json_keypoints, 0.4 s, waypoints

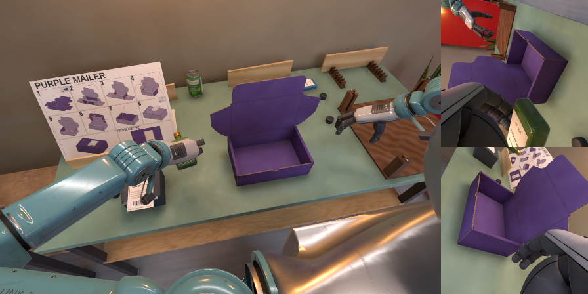R 436 -250 953, 7 -5 -100, 58 82 0, 83, tips 15 -3 125, 21 95 126, 4 96 125. L 455 276 985, 61 11 -79, -18 98 0, 53, tips 15 -13 124, 21 -80 125, 4 -80 125. Base. Camera 65 220 1517, 59 -8 -81, -18 -98 -4
{"right": {"points": [427.8, -243.6, 1072.5, 406.3, -292.0, 953.0, 465.8, -207.4, 952.8], "thumb": [15.2, -2.6, 124.5], "index": [21.4, 95.5, 125.6], "middle": [4.2, 96.0, 125.1]}, "left": {"points": [382.1, 262.3, 1079.5, 448.6, 311.6, 985.3, 461.4, 240.1, 985.0], "thumb": [15.2, -12.5, 124.4], "index": [20.8, -79.9, 125.2], "middle": [3.8, -80.4, 125.5]}, "base": [0.0, 0.0, 0.000]}

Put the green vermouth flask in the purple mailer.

{"right": {"points": [428.1, -243.6, 1072.4, 406.6, -292.0, 952.9, 466.2, -207.4, 952.7], "thumb": [15.0, -2.6, 124.5], "index": [20.8, 95.3, 125.5], "middle": [4.1, 96.1, 125.1]}, "left": {"points": [391.3, 124.9, 1044.4, 463.7, 157.8, 950.1, 467.0, 100.1, 950.2], "thumb": [16.0, -33.3, 121.4], "index": [20.3, -66.1, 123.3], "middle": [4.0, -72.8, 124.2]}}
